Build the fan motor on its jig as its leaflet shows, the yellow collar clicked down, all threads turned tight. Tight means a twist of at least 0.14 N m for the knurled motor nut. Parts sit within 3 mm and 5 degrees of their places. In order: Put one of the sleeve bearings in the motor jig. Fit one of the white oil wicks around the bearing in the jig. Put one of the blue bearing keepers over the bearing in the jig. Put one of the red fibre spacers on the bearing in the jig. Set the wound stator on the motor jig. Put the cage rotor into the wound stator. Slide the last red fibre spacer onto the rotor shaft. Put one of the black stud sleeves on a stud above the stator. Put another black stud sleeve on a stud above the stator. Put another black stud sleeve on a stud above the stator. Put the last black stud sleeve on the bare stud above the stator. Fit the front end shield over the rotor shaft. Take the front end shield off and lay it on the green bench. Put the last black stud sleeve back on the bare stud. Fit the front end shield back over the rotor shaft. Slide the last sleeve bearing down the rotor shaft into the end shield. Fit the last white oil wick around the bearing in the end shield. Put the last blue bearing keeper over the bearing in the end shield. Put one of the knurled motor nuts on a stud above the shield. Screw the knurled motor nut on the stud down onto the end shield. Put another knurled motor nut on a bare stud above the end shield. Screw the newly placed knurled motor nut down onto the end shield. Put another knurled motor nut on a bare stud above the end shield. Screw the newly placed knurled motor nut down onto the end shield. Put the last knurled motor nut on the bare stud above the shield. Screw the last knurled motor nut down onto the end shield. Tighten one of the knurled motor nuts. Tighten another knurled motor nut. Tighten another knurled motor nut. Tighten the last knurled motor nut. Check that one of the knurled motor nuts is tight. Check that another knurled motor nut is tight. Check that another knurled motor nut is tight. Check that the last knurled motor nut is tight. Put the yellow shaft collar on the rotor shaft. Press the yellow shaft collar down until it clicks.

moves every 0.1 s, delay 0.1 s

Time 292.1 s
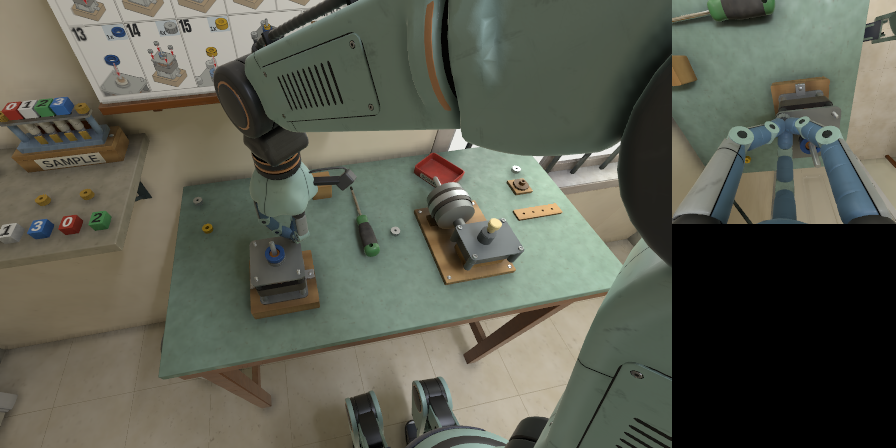C554 R486607327500600500476500403000t500494647i507504647m494505647e542511269

R500500500500465500500
hold
R500500500500498500500m504497497
Ri495498497
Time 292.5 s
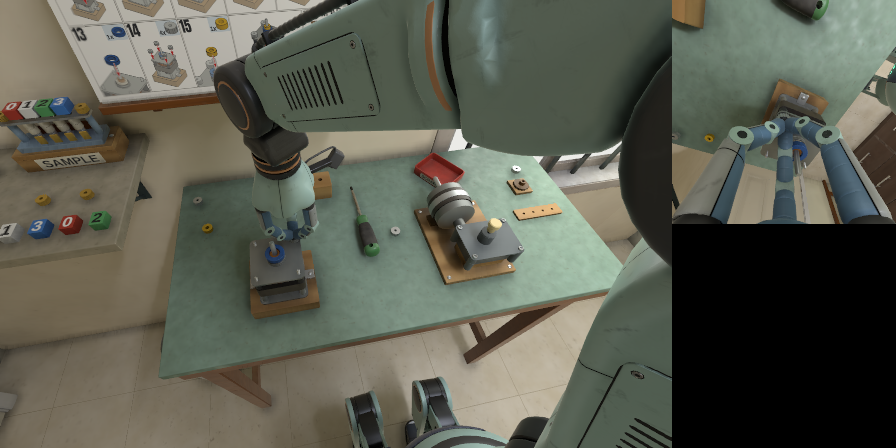C554 R486607327500600500507500400000t500494647i507504647m494505647e542511269

Rt500504498
R500500500500496500500
R500502500500476500500
R500504500499462500500
